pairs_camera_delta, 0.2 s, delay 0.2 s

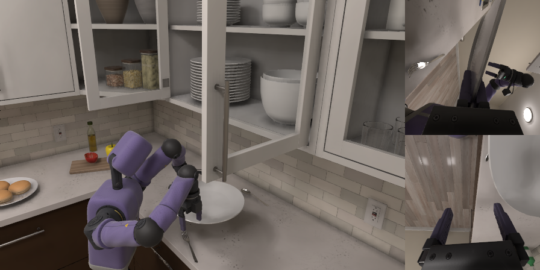R -39 297 1076, 5 95 30, 66 -25 71, 68. L -32 233 1361, 45 55 -71, 13 -82 -55, 5. Camera 878, 0 -94 -34

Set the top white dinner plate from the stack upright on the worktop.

R: position x=+0 y=+39 z=+14 | L: position x=+0 y=+38 z=+14 rotation rx=-1.5 ry=+0.3 rz=-0.7 grip=-5
